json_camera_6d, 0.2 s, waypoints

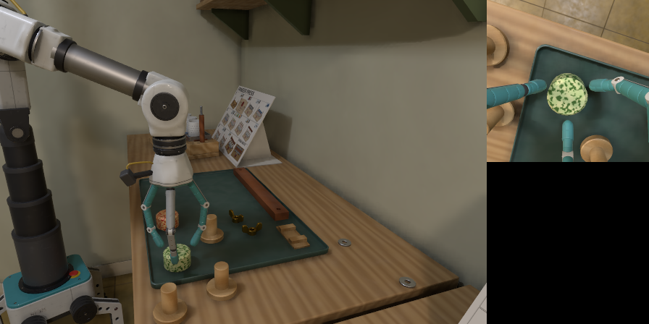R -135 172 669, -1 95 32, -11 -32 94, 63, tips 0 -38 199, 33 19 199, -33 19 200. Base. Camera 426, 1 -95 -32
{"arm": {"position": [-0.135, 0.172, 0.669], "rotation": [-0.994, 0.027, -0.105, -0.108, -0.321, 0.941], "gripper": 0.063, "thumb": [0.000, -0.038, 0.199], "index": [0.033, 0.019, 0.199], "middle": [-0.033, 0.019, 0.200]}, "base": [0.000, 0.000, 0.000]}

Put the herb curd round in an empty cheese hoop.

{"arm": {"position": [-0.136, 0.182, 0.672], "rotation": [-0.994, 0.027, -0.104, -0.107, -0.321, 0.941], "gripper": 0.063, "thumb": [0.000, -0.038, 0.199], "index": [0.033, 0.019, 0.199], "middle": [-0.033, 0.019, 0.200]}, "base": [0.000, 0.000, 0.000]}
